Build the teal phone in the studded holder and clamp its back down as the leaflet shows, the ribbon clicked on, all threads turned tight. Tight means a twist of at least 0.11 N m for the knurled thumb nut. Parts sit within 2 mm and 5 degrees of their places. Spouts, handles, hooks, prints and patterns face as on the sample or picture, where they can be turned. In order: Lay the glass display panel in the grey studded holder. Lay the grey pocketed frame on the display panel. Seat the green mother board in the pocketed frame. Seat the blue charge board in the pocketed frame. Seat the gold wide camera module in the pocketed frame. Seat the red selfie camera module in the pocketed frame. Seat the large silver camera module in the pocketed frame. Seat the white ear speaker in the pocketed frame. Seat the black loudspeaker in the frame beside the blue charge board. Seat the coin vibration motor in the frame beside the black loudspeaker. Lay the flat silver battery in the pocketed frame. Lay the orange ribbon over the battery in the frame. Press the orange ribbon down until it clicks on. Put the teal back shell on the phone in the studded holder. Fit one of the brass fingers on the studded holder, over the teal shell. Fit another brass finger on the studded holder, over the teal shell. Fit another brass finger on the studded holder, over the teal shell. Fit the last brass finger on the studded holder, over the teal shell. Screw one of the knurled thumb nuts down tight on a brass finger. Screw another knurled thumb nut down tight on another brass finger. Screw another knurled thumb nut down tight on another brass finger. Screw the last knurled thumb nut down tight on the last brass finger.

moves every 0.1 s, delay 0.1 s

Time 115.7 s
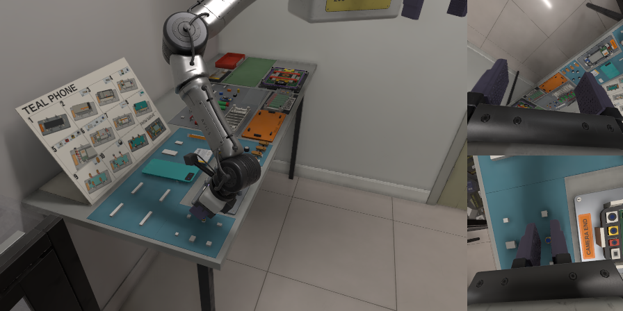C534 R479644400445581520533500594017e473551442 L597532419500600500403500474094e672499448

hold
R499500500
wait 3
R500501500
R500503500
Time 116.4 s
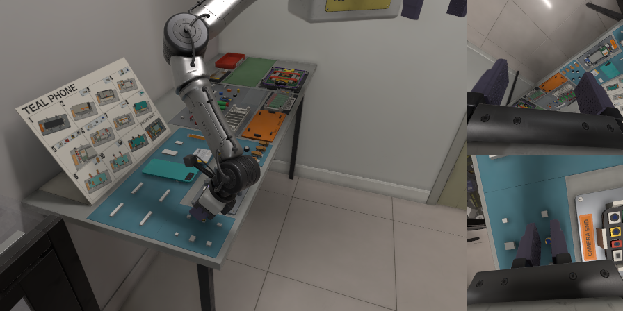C534 R479644399445581519533500594017e473552442 L597532419500600500403500474094e672499448

R500504500
R500505501
R501505501
R501504500
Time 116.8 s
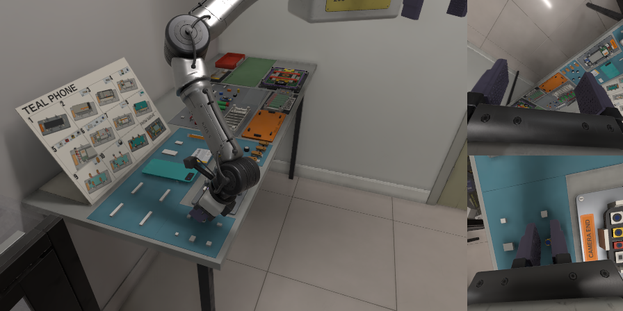C534 R479646400445581519533500594017e474553441 L597532419500600500403500474094e672499448

hold
hold
R500500500500500500490
hold
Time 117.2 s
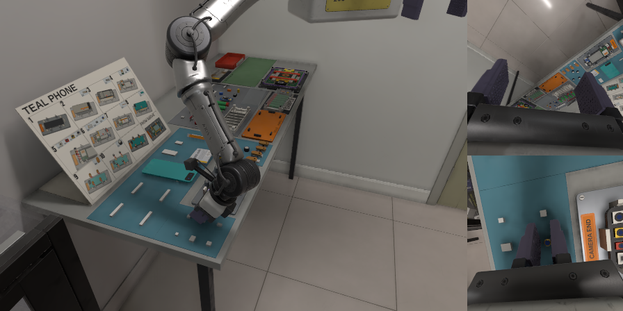C534 R479647399445581519533500594017e474553441 L597532419500600500403500474094e672499448

hold
hold
hold
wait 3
R500493500
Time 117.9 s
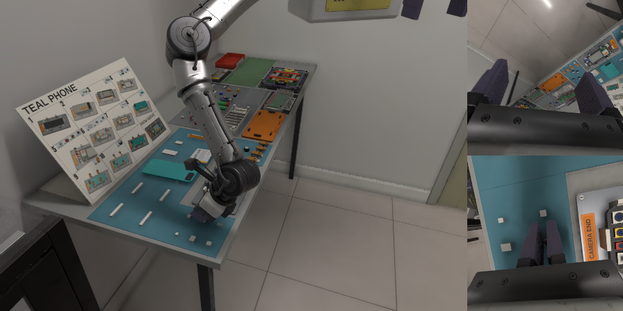C534 R479647399445581519533500594009e474553441 L597532419500600500403500474094e672499448

R500487502
R502481510
R505480522
R509487536
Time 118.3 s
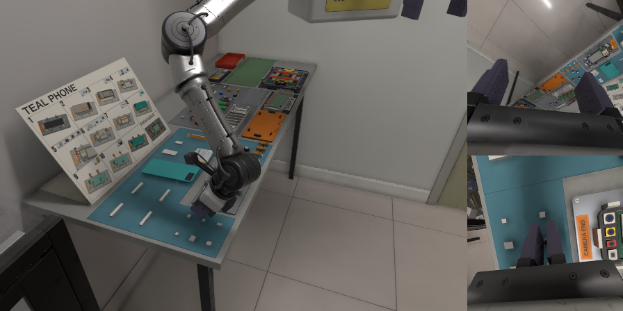C534 R480641403445581519533500594009e468548444 L597532419500600500403500474094e672499448

R512496548e482490515
R514501554500500499500
R514501553
R513500553
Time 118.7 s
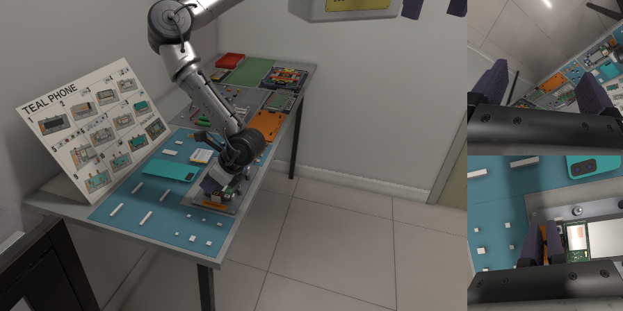C534 R484639423445582518533501595009e461545451 L597532419500600500403500474094e672500448

R513500553
R513501553
R513501550
R510503536
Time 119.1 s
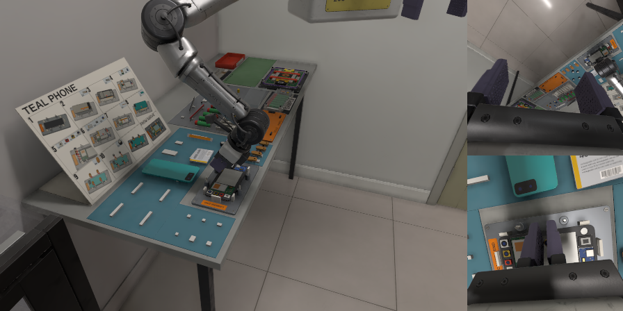C534 R489639446445581519533500595009e457546457 L597532419500600500403500474094e672500448

R506506522
R502508510500500499500
R501509503
R500506500
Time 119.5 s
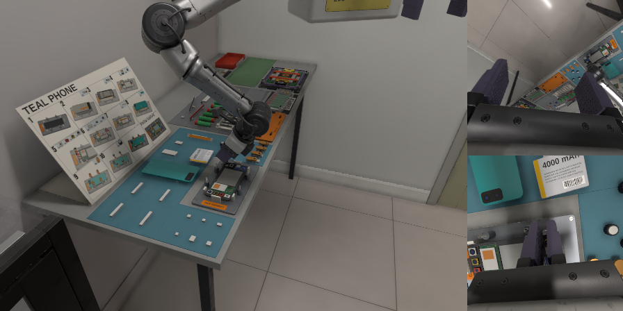C534 R491641455446582519533500595009e457548458 L597532419500600500403500474094e672499448

hold
hold
hold
hold
R500502499
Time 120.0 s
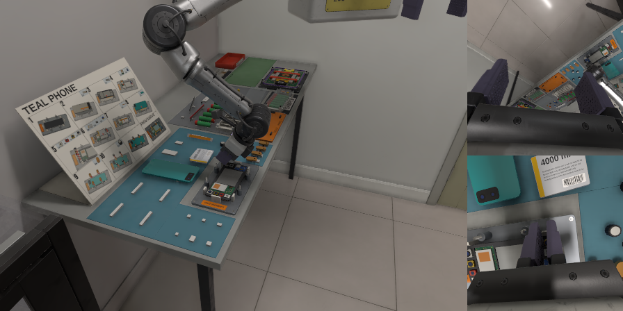C534 R491642455446582519533500594009e457549458 L597532419500600500403500474094e672499448

R500504500
R501504500
R501503500
R500502500
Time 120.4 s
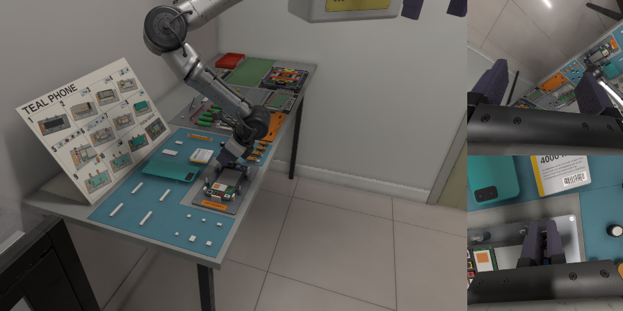C534 R492644455446582519533500595009e458550457 L597532419500600500403500474094e672499448

hold
hold
hold
R500500500500500501505
hold
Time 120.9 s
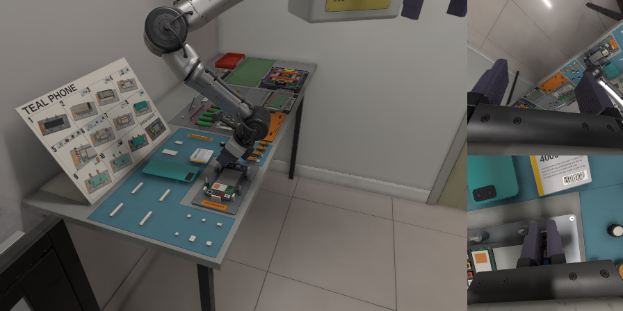C534 R491644455446582519533500594009e458550457 L597532419500600500403500474094e672499448

hold
hold
R500496500
R500490500500500499500
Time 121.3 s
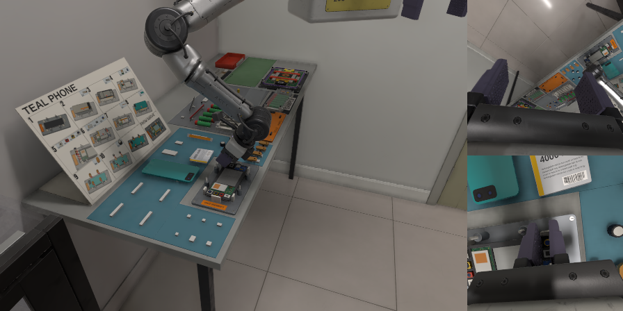C534 R491644455445581519533500595014e458550457 L597532419500600500403500474094e672499448

R498485501499504498540
R495482504498512495540
R491485508496522492540
R487494511493531489535
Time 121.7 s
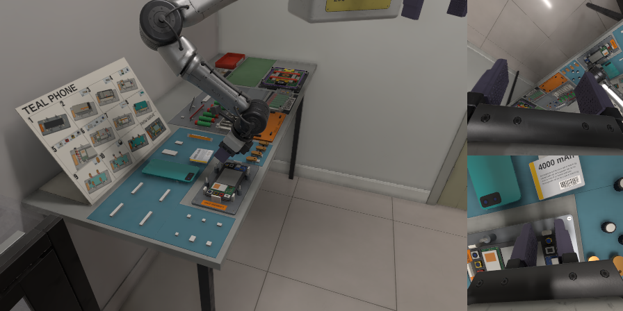C534 R490637456453585523544500590036e452542462 L597532419500600500403500474094e672499448

R485501514490537488500
R484502514488540489500
R484502513486540491500
R485502513485539493500
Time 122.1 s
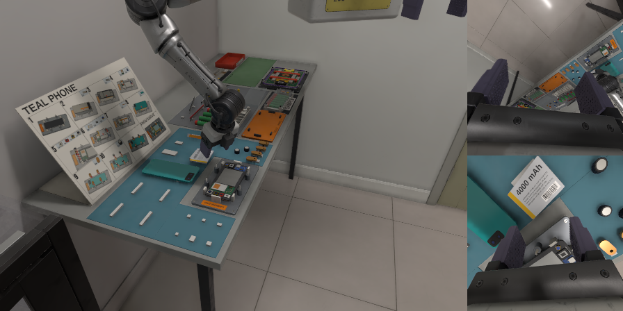C534 R483637462482595527585501552066e444529473 L597532419500600500403500474094e672500448

R486503514484538495500
R486504513484537497500
R487508511486533499500
R490516509490527500500
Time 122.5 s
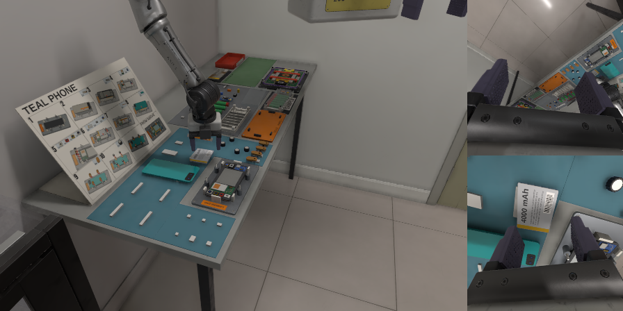C534 R477639467500600509600501498066e440521480 L597532419500600500403500474094e672500448

R494521506493519501500
R498517503496509501500
R499511501
hold
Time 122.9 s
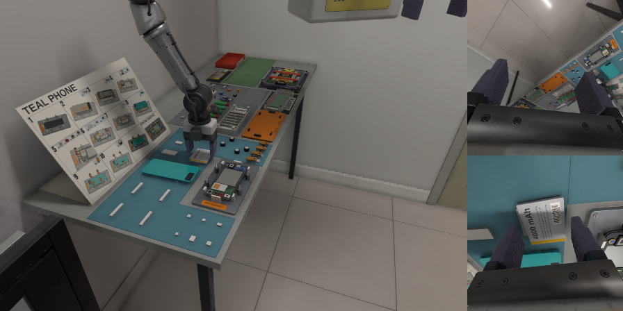C534 R474646469500600500597500476066e441526479 L597532419500600500403500474094e672499448

hold
hold
R500502500
R501505500
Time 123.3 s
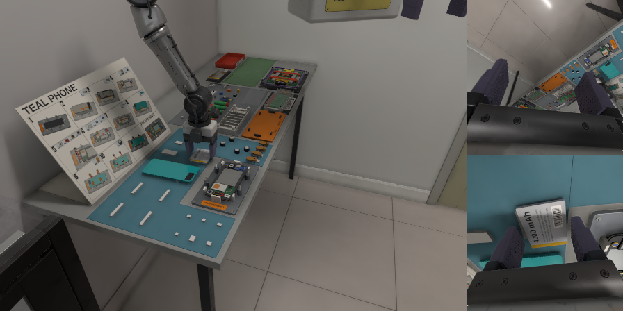C534 R474647469500600500597500476066e441527478 L597532419500600500403500474094e672499448

R501506500
R500505500
hold
hold
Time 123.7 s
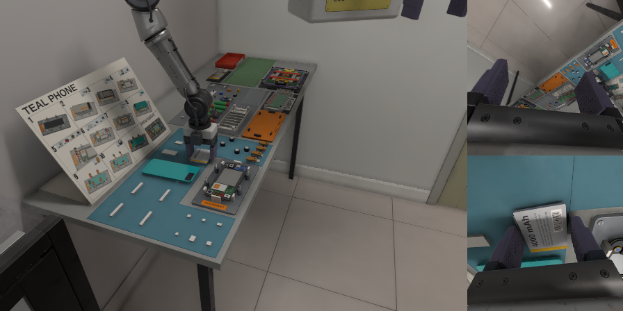C534 R474649469500600500597500476066e442529478 L597532419500600500403500474094e672499448

R500500500500500500486
hold
hold
hold
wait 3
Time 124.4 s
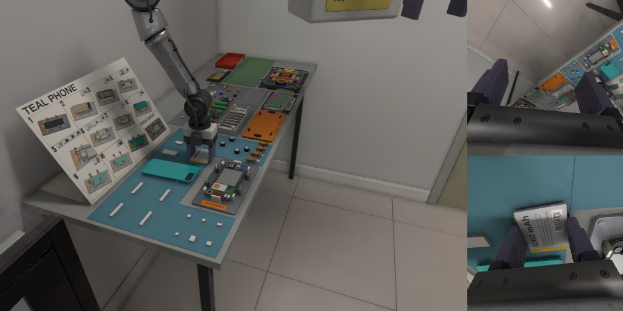C534 R474649469500600500597500476057e442529478 L597532419500600500403500474094e672499448

hold
R500495500
R501488499
R504479494
R510473487500501500500
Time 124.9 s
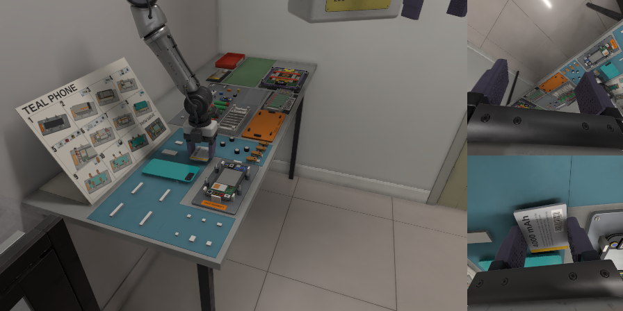C534 R475644468500600500597500476057e441525479 L597532419500600500403500474094e672500448

R518479475500502500500
R525489465500503500500
R530496459500504500500
R530499459500504500500e509519479
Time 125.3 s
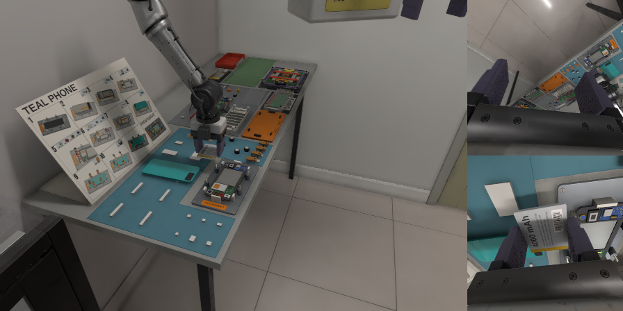C534 R485638455500600500596500472057e442526476 L597532419500600500403500474094e672499448

R529501460500503500500
R526503462499503500500
R518510476
R510516487500501500500
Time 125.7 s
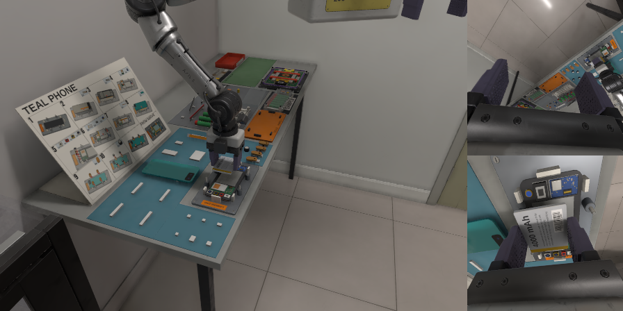C534 R497640440500600500595500468057e447535467 L597532419500600500403500474094e672499448

R504515495
R501511498
hold
R499501501
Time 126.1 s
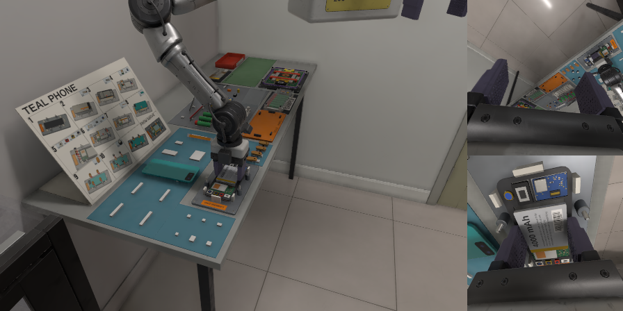C534 R498645439500600500595500467057e449538465 L597532419500600500403500474094e672499448

hold
hold
R500500500
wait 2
R500501500
R500503500
R500504500
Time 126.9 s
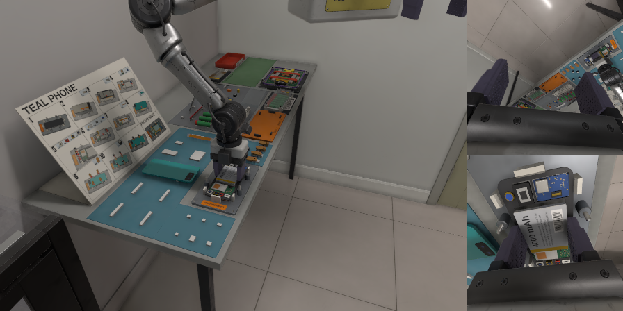C534 R498646439500600500595500467057e449539465 L597532419500600500403500474094e672499448

R500504500
hold
hold
hold
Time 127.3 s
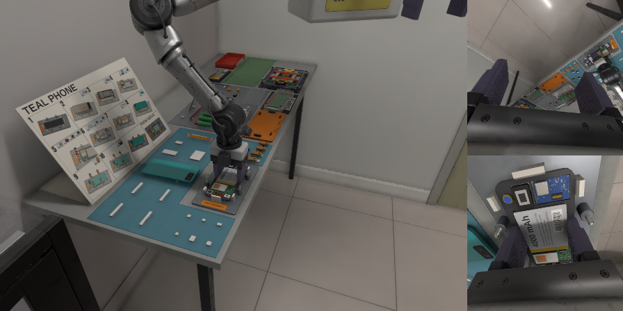C534 R498647439500600500595500467057e450539465 L597532419500600500403500474094e672499448

R500500500500500500510
R500500500500500500504
hold
hold
R501496500
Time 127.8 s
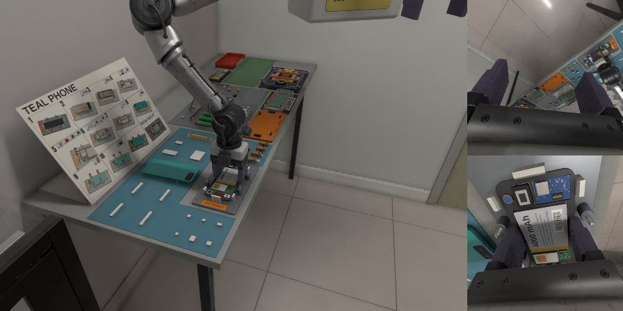C534 R498647439500600500595500467061e450539465 L597532419500600500403500474094e672499448

R500490500
R499484503500498500460
R497481508500494500460
R495484520500483500465
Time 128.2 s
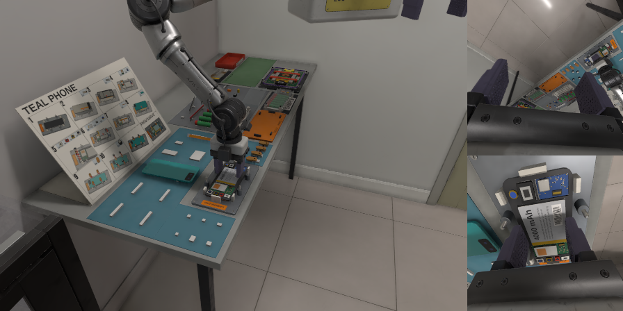C534 R497641441500600500596500471044e447535467 L597532419500600500403500474094e672499448

R491492537500470500500
R488499550500461500500
R486501555500457500500
R486500555500456500500
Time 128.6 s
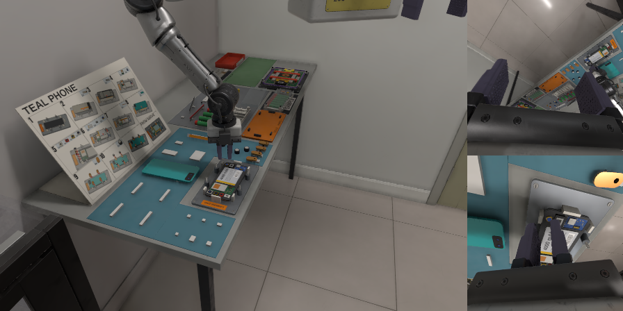C534 R492639460500600500597500525018e443529475 L597532419500600500403500474094e672500448

R486500554500456500500
R486501555501456500500
R486501555501456500500
R489506549500461500500
